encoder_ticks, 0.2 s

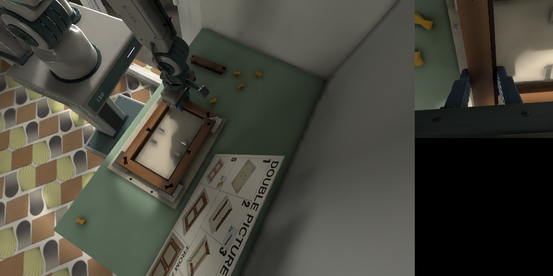R joints -1 27 3 132 -4 21 14, 427 23 905, 0 0 -100, -11 -99 0, 33. Torso joints 569. Base. Camera 639 -255 1522, -14 30 -94, 92 40 -1
2040,2355,2087,3548,2000,2291,2206,33,569,0,0,2048

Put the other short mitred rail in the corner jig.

2043,2360,2083,3549,1996,2285,2202,23,569,0,0,2048
